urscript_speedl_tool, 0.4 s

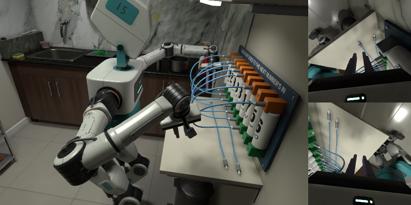R 125 455 588, 21 85 49, -95 29 -10, 23. L 373 492 1099, -10 77 -64, 85 -27 -45, 23. Base. Camera 582, 2 48 88, 100 -4 0

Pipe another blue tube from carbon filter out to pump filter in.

speedl(in_tool([0.180, -0.184, 0.079, -0.09, -0.49, 0.56]), a=5) # right
rq_move(209) # right
speedl(in_tool([0.023, 0.002, 0.028, -0.06, -0.42, -0.62]), a=5) # left
rq_move(209) # left
set_base([0.000, 0.000, 0.000])
